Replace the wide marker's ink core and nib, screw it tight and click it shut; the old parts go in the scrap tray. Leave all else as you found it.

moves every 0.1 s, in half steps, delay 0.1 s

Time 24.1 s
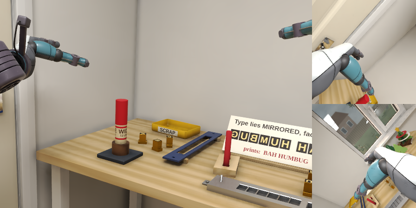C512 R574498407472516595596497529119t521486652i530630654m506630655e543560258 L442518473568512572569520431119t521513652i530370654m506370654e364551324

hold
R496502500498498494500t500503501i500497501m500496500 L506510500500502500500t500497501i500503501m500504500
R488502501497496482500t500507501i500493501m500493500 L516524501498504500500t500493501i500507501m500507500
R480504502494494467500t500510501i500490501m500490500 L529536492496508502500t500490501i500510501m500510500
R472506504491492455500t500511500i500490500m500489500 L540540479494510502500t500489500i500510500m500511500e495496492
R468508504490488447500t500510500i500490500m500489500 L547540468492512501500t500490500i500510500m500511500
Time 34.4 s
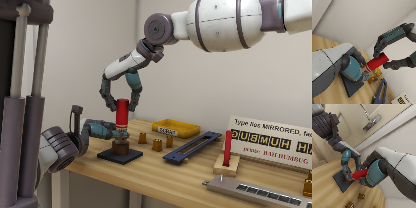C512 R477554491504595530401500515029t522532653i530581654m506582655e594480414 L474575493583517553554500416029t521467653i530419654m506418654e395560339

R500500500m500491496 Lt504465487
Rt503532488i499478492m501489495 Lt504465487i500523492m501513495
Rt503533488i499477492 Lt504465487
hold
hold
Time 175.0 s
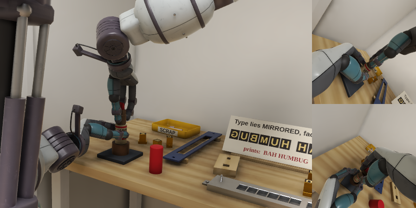C512 R477562493498600500545501589019t519536653i534574654m509576653e565457441 L474575493583517553554500416027t521466653i529419655m505419655e395560339

R494502500498620496500t501500500i500501500m500499500e416584524
R494502498498598496500t500499500m501500500
R494502498498570498500t501499500i500501500m500501500e456578499
R496502498498538498500t501499500i500501500e479564490
R498504498498516498500t501497500i500502500m500500499
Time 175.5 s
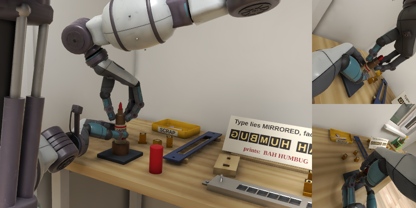C512 R476561493499600500598500519023t519534653i534576654m509580654e549476445 L474575493583517553554500416027t521467653i529420655m505419655e395560338

Rt501494500i500508500m500504499
R496502498500500500500t501493501i500512500m500508500
R498502498t501496500i500510500m500508500
Ri500505500m500507500
R502500500500498500500t501500500m500502500 Lt502474492i500521493m501510496
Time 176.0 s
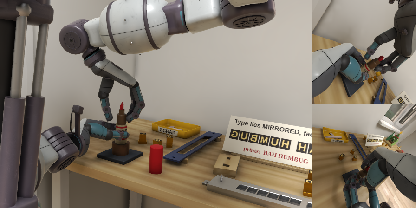C512 R476562493500600500599500513040t520528653i534587654m509588654e548481444 L475575493583517553554500416027t521467653i529420655m505419655e395560339

R500500500500474500500m500499500 Lt503468489i500525491m501512495
R500500502500442500500
R502498500500414500500e554436496 Lt503467488
R504498500500396502500m500499501
R504498498500388502500e580420478
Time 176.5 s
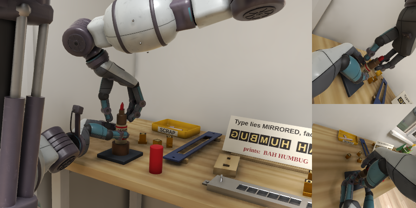C512 R476562493501600500583500555041t521528653i534588654m509589654e557470444 L475575493583517553554500416026t521466653i530420655m506419655e395560339

R504498498500386502500e585422468
R502496500502384502500e585426462
R502500498500384502500t500501500m500498500e581434458
R504500498500390502500t500505500i499496500m500495500e567436461
R504498500500396504500t500508500i499493500m500492500e544428471
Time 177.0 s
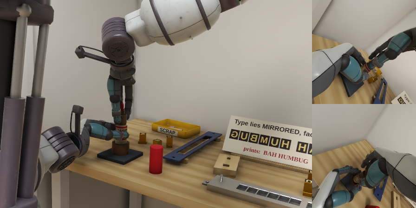C512 R476562493502600500506500600040t521528653i534588654m509588655e573455437 L475575493583517553554500416026t521466653i530420655m506419655e395560339

R502498498498410504500t500510500i500490500
R502496500500432504500t500499500i500494500m500494500e509452491
R502496504500458504500i500495500m500494500e509480493
R502500504500482504500i500495500m500494499
R502500502m500494499
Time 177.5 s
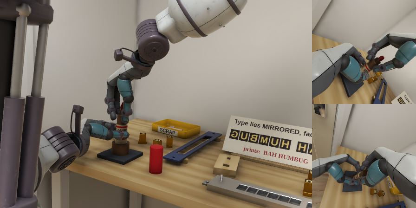C512 R476561492501600501440500580027t522532654i534579654m509578655e578441433 L475575493583517553554500416026t521466653i530420655m506419654e395560339

Ri500495500m500494500
Ri500495500m499500500
Ri500495500m500501500
Rt500503500i500499500m500498499
Rt501515497i499495498m500492497
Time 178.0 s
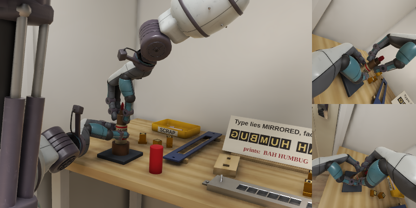C512 R476561493500600500439499579024t522529654i534572655m509575655e579441433 L475575493583517553554500416026t521466653i530420655m506419654e395560339

Rt501523494i498491496m499488495
Rt502525493i498489496m499488495
R500500500498510500500t502526492i498488495m499487494
R498500500498532500500t502526492
R498500500500554500500t502527492m499486494e515570491
R500500498500570498500t502529491i497488495
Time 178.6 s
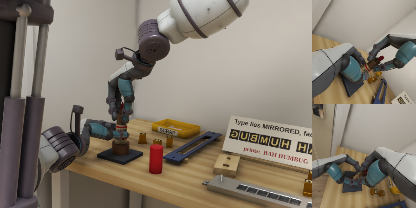C512 R476562493500600499451500587019t522533653i534571654m509573654e581449432 L475575493583517553554500416026t521466653i530420655m506419654e395560339

R498500500500578498500t503532490i496486495m499484493e483568509
R496500500502582500500t503535488i496485494m499482492e466560519
R494500500502576498500i497484494
R496500498500566498500e454542527
R496500498500560498500
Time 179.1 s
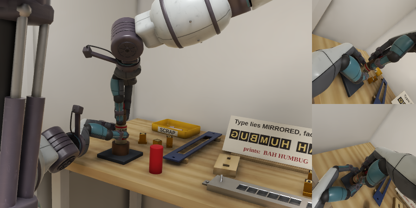C512 R477561493499600500516500599019t522533653i534571654m509573655e574463436 L474575492583517553554500416026t521466653i530420655m506419654e395560338

R496502500500558498500e452534522
R494502500500556498500
R494500500498556500500e450534520
R494502498498556500500
R494502500500556500500
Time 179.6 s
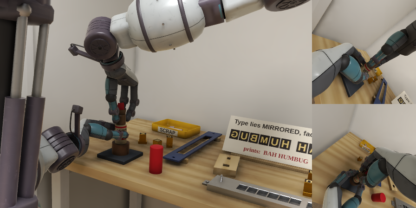C512 R477561493499600500559500581018t519533653i534570654m509574655e566471439 L474575492583517553554500416026t521466653i530420655m506419655e395560338

R494502498500556498500t508534488i496487494m498480490e453538512
R494502498498558500500
R494502500498546500500t511534488
hold
hold
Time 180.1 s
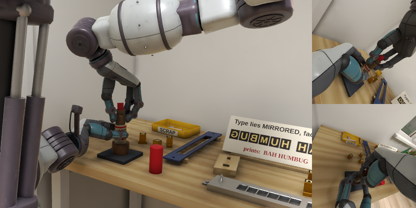C512 R477562493500600500590500544018t516534653i533569654m508574655e555481442 L474575492583517553554500416026t521466652i530420655m506419655e394560339

Lt504468489i500526490m500513495
R494500498t513534488
hold
hold
hold
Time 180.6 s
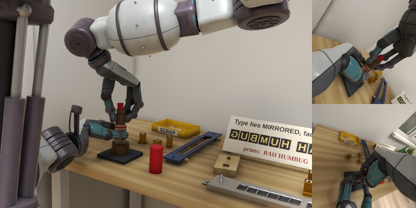C512 R477562493501600500590499544017t517534653i533570654m508574655e555481442 L474575492583517553553500415026t521466653i532420655m505418655e394560339

R496500500500518502500
R496500500500532502500t514534488i497486494e478520504
R496500500500524502500
R496500500500510500500
R496500500
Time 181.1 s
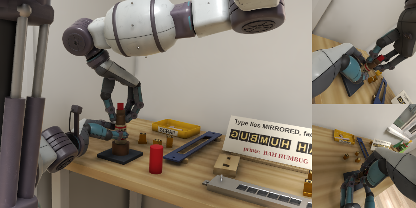C512 R477562493500600500595500531017t517535652i533569653m508575655e552483442 L474575492583517552553500415026t521466652i532420655m505418655e393560339

hold
hold
Rt516533488m500478489
Lt505469489m501514494
hold
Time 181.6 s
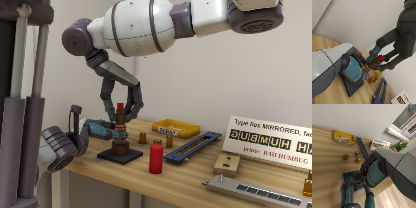C512 R477561493501600500595499531018t518534653i533569653m510575655e552483442 L474575492584517552553500415026t521466652i532420655m505418655e393560339

hold
R496500500500492502500t512526492i498490496m497482492 Lt504476493i498520493m500511496
R496498500500482502500t504509498i499496499m499494498 Lt501492498i499507498m500504498
R496498500500484502500t499500500i499500500m501500500 Lt500501500i501500500m500499500
Rt499499500i499500500m501500500 Li501500500
